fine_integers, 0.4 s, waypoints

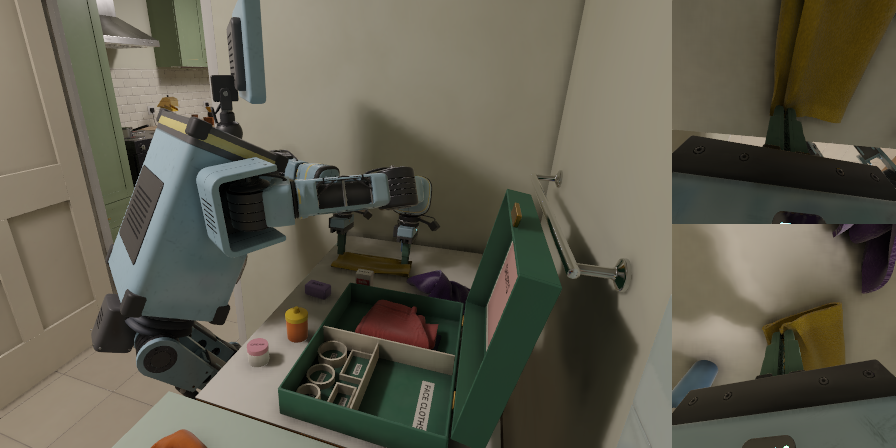R 588 -209 824, -12 -7 -99, -82 -56 14, 4. L 459 -30 827, -11 -8 -99, -81 -57 13, 4. Base. Camera -236 -1012 1389, 53 77 -36, 82 -57 0
58751,-20901,82447,26705,-14170,-1128,394,45928,-2972,82698,26808,-13908,-905,363,0,0,0

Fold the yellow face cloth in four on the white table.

58113,-20797,86577,27295,-14459,-575,586,45682,-2695,86850,27357,-14169,-453,581,-1,1,0
